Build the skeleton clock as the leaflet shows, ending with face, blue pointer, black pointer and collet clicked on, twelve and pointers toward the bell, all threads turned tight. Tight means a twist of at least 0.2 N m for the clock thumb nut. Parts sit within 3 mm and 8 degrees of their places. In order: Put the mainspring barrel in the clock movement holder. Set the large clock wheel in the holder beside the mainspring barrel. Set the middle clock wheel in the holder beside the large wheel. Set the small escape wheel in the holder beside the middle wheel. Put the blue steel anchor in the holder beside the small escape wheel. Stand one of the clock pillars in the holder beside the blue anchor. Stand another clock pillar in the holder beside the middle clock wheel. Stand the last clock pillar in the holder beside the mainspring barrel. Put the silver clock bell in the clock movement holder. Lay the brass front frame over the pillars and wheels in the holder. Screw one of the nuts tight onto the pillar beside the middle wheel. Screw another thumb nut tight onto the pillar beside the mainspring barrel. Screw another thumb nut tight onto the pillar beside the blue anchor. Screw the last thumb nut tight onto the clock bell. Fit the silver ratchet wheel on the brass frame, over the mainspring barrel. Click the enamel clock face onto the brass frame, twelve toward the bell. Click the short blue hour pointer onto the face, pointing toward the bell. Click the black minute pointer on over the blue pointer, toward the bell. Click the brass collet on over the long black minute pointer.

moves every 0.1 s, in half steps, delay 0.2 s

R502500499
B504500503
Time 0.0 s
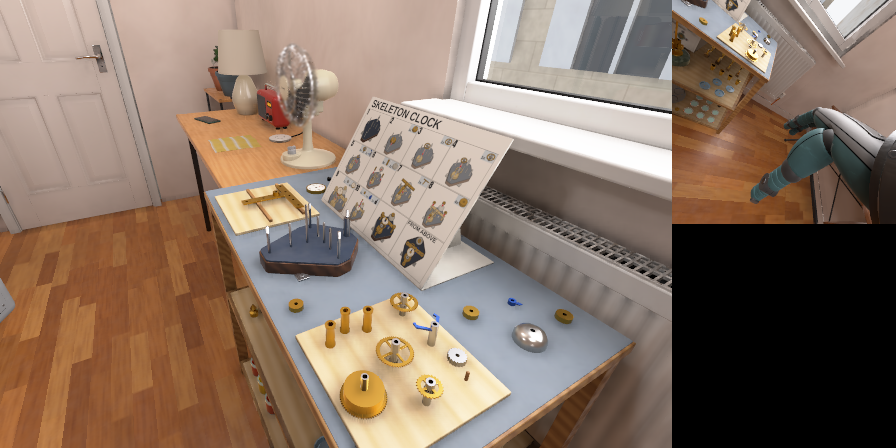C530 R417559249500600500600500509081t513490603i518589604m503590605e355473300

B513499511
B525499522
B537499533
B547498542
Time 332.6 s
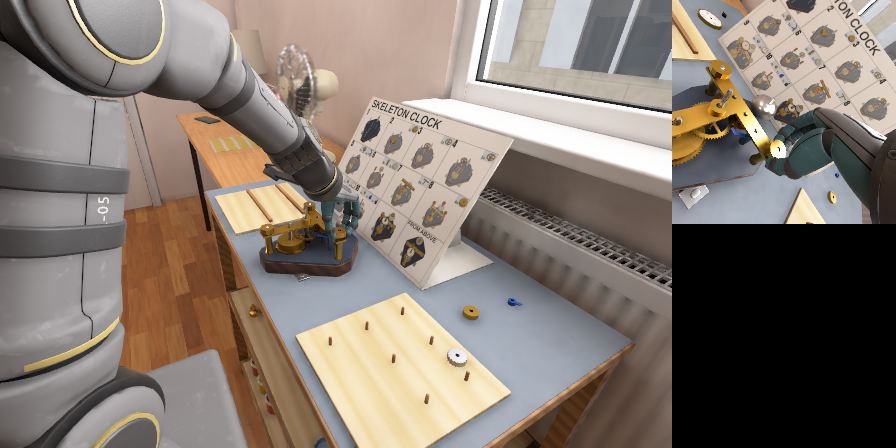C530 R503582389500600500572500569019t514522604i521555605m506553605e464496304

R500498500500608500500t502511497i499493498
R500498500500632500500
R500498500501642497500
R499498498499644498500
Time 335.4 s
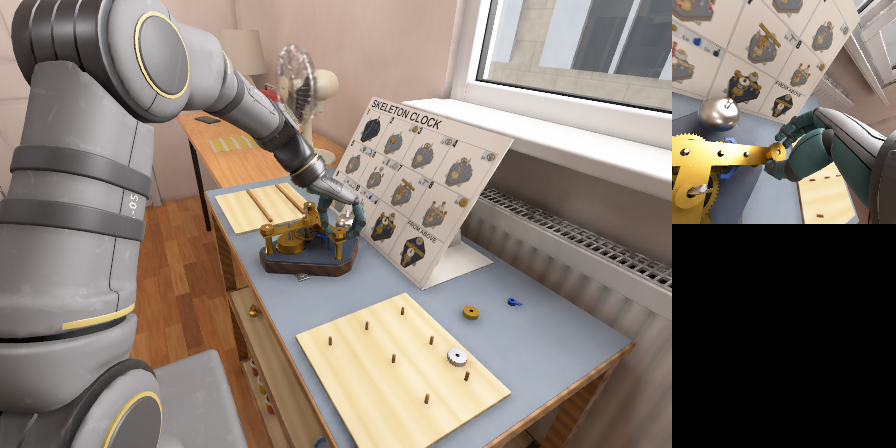C530 R503581390500600500600500495028t513519604i520560605m505560605e460503318

R499498498501380502500
R502498499503394501500
R504498500503404501500
R507498500503408501500m501500500
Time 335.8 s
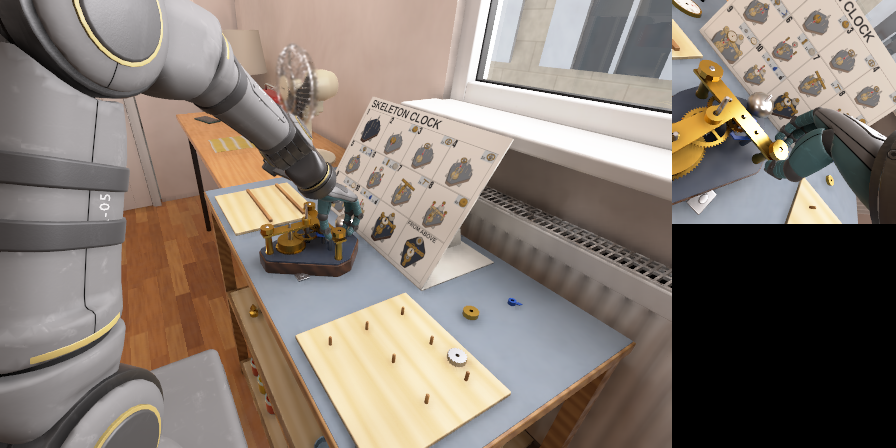C530 R502582389499600499576501565028t513519604i520560605m505560605e463496305

R507496500503408501500m501500500
R506496501503404501500
R502494503504392502500
R502492503503380505500
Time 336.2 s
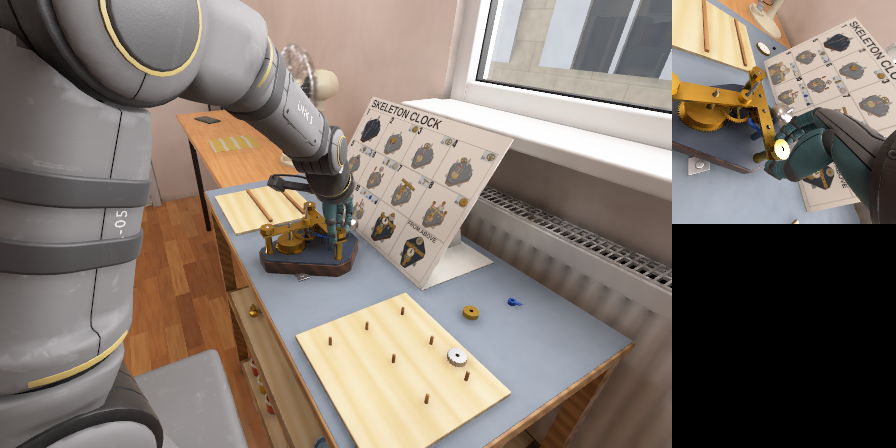C530 R502582389501600498531502595029t513519604i520560605m505560605e472496300

R504490502503370505500
R506492501503366505500
R504494500503366505500
R503498498500366504500
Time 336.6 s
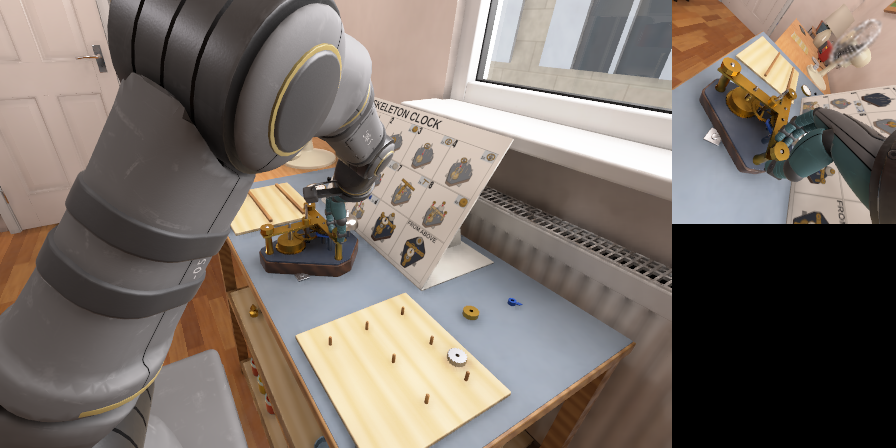C530 R502582389502600498468502595029t513519604i520560605m506560605e491504297

R503500498499366503500
R503502498498366501500
R503502498498366501500
R502502496497380502500
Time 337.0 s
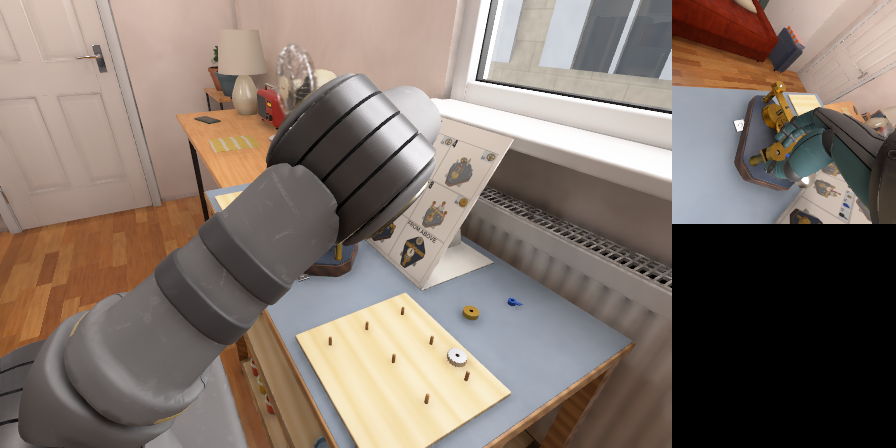C530 R502581390501600501411501545029t513519604i520560605m506560605e504520307

R500502496497418502500
R499502494496458500500
hold
hold
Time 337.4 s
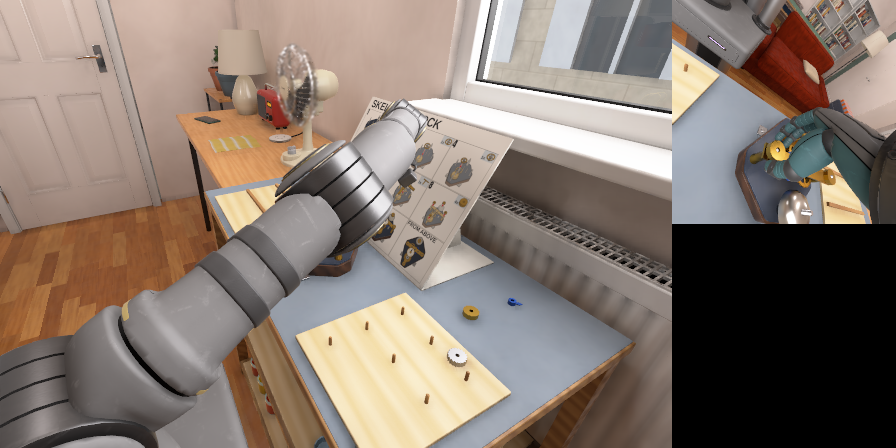C530 R503581390500600501402500479029t513519604i520560605m506560605e500535325

hold
R502498499500502500500t500501500i500499500m500499500
R502500499500504500500t500505500i500495500m500495500
R502500499500506500500
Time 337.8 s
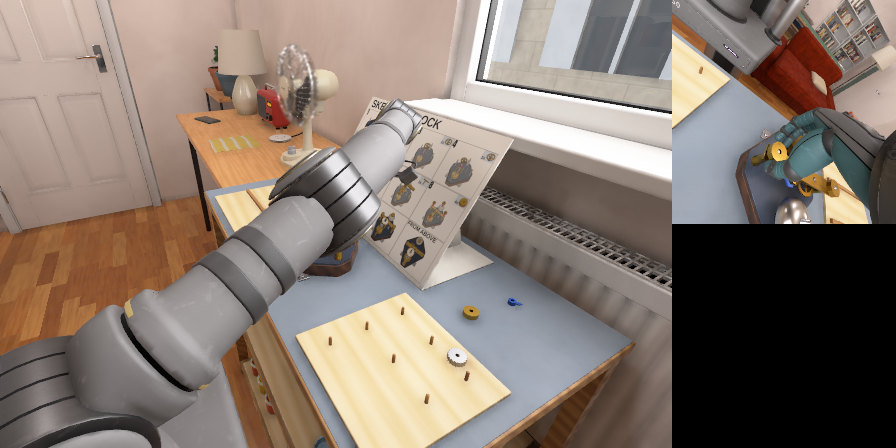C530 R503581389500600500404500473029t513519604i520560605m506560605e498536327

R501500497500506500500t500504500i500495500m500495500
R501498497500506500500t500499500i500494500m500495500
R501498497500510500500m500499500
R502498499500528500500t500501500i499499500m500499500
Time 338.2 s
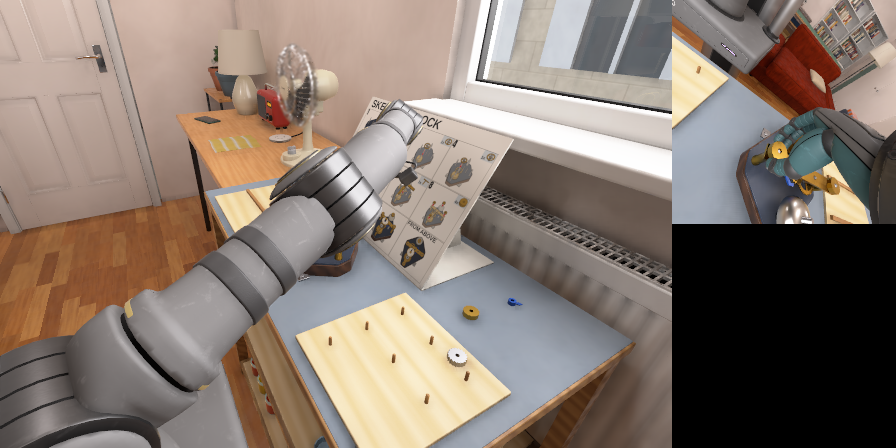C530 R503582390500600500403500475021t513522604i520555605m506556606e499536326

R502498499500552500500t501507499i499499499m499497499
R502498499501584502500t501511498i499496498m499495498
R502498499503612501500t501511497i499494498m499493497
R502498499501630502500e515408383
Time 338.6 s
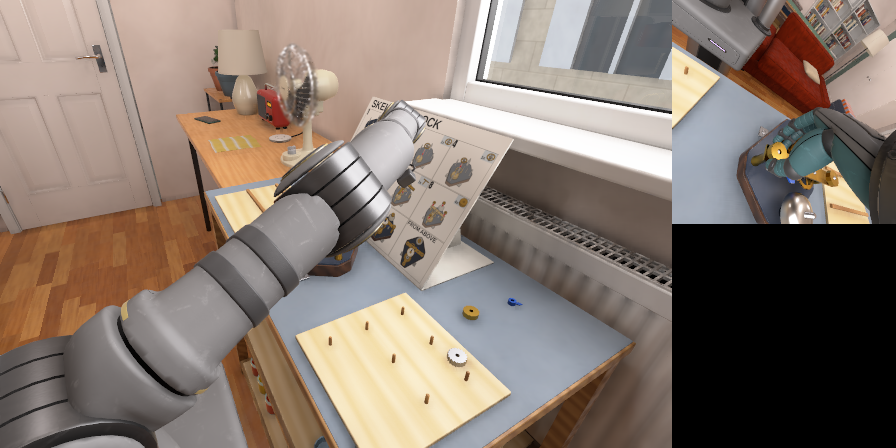C530 R503582389501600500401500488020t513522605i520554606m506555606e501533323

R501498497501640502500t500510497i499493498
R501498497501642502500
R501498497501644502500
R501500497500642500500
